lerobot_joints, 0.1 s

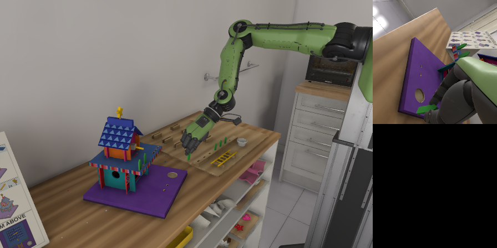R joints -46 96 107 -33 82, 430 -511 972, 11 -36 -93, 99 1 11, 2, tips 15 33 125, 16 57 126, 7 44 71, -10 40 63. Torso joints 807. Base. Camera 1120 -20 1439, -74 -55 -39, -60 80 3
{"j1.pos": -46.0, "j2.pos": 95.5, "j3.pos": 106.7, "j4.pos": -33.5, "j5.pos": 82.2, "grip.pos": 2, "thumb_x.pos": 15.3, "thumb_y.pos": 33.2, "thumb_z.pos": 124.8, "index_x.pos": 15.9, "index_y.pos": 56.9, "index_z.pos": 125.6, "middle_x.pos": 6.7, "middle_y.pos": 44.1, "middle_z.pos": 70.9, "ring_x.pos": -9.6, "ring_y.pos": 40.2, "ring_z.pos": 62.7, "t1.pos": 807.1, "forward.pos": 0.0, "left.pos": 0.0, "turn_left.pos": 0.0}

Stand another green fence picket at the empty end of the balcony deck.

{"j1.pos": -42.5, "j2.pos": 95.9, "j3.pos": 102.1, "j4.pos": -24.2, "j5.pos": 83.4, "grip.pos": 0, "thumb_x.pos": 15.2, "thumb_y.pos": 37.0, "thumb_z.pos": 124.7, "index_x.pos": 16.1, "index_y.pos": 53.3, "index_z.pos": 124.4, "middle_x.pos": 6.7, "middle_y.pos": 44.0, "middle_z.pos": 71.3, "ring_x.pos": -9.7, "ring_y.pos": 40.2, "ring_z.pos": 63.2, "t1.pos": 807.2, "forward.pos": 0.2, "left.pos": 0.0, "turn_left.pos": 0.0}
